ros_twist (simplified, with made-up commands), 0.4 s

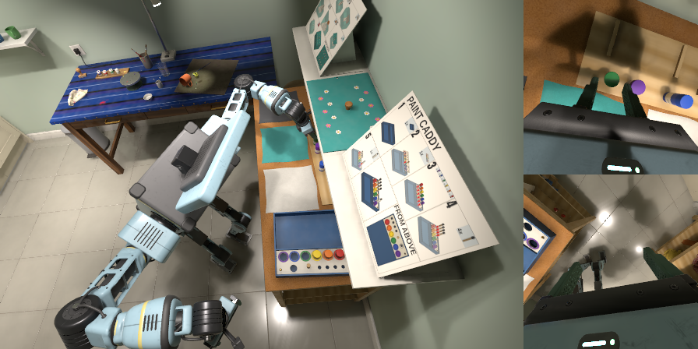R 469 -334 233, 0 0 -100, 0 -100 0, 110. L 370 579 95, 35 30 -89, 61 -79 -2, 43. Base. Camera 672 -261 1127, -35 41 -84, 87 48 -12

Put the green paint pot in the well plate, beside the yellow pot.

right_twist: {linear: {x: 0.000, y: 0.000, z: 0.000}, angular: {x: 0.00, y: 0.00, z: 0.00}}
right_gripper: {position: 0.110}
left_twist: {linear: {x: 0.015, y: 0.009, z: -0.035}, angular: {x: 0.00, y: 0.00, z: 0.00}}
left_gripper: {position: 0.043}
cmd_vel: {linear: {x: 0.000, y: 0.000}, angular: {z: 0.000}}
